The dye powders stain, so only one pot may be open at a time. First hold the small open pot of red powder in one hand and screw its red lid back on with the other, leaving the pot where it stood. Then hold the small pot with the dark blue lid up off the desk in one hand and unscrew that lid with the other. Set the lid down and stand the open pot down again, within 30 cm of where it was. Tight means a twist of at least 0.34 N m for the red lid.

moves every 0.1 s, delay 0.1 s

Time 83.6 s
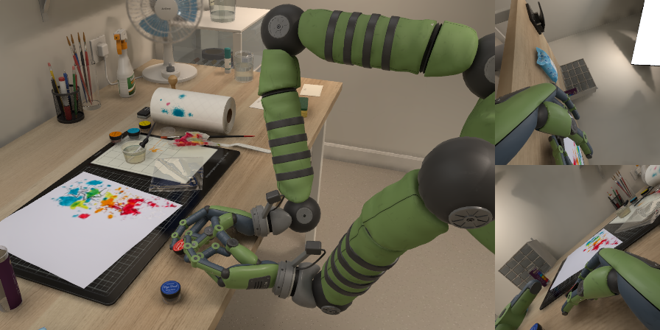C530 R470656439430526434430490570020t522517648i513566645m507537566e521564500 L481637430432474569572496569031t517492646i515426644m507467581e563573371

Rt500498500i500502499
Rt499494500i500506499m500499502
Rt496486498i501513498m500498508
Rt495488498i501509499m500497509
Rt495493498i501504500m500498510
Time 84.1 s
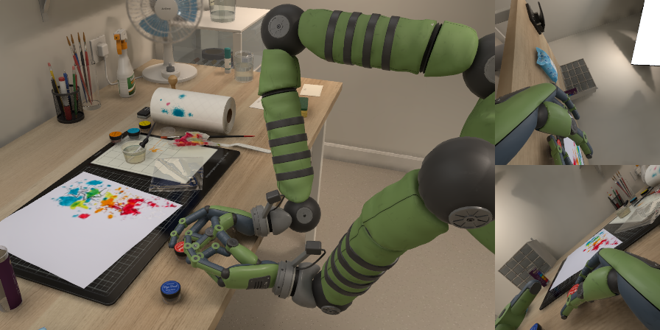C530 R470655439430526434430490570030t520509647i513574644m507535568e521564500 L481637430432474569572496569031t517492646i515426644m507467581e563573371

Rt497500499i501499500m500499507
R502499500t498503500i501498500m500499504
Rm500500503
R504499500t499502500
R505498500m500500503
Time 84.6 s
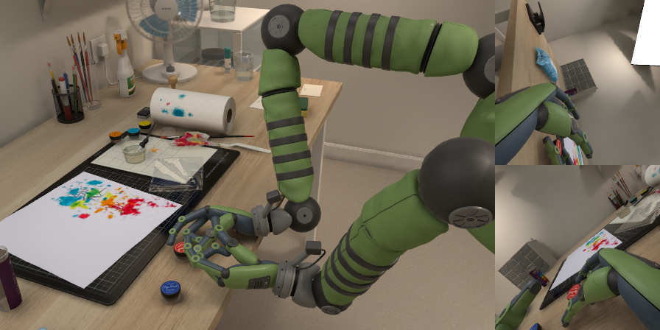C530 R470656439430526434430490570037t516504646i515577644m506534578e521564500 L481637430432474569572496569031t517492646i515426644m507467581e563573371

R505497501
R505497501
hold
Rt499500500
hold
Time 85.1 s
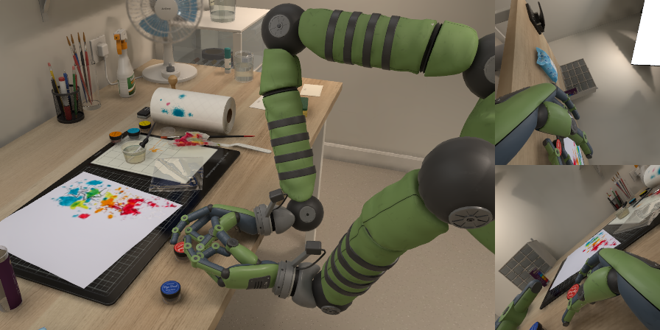C530 R472655440430526434430490571036t516504646i515577644m506534580e521564501 L481637430432474569572496569031t517492646i515426644m507467581e563573371

hold
R501498499502498500500
R500498499504496499500
R498498499508493498500
R496498498511491497500
R495498498512489496500
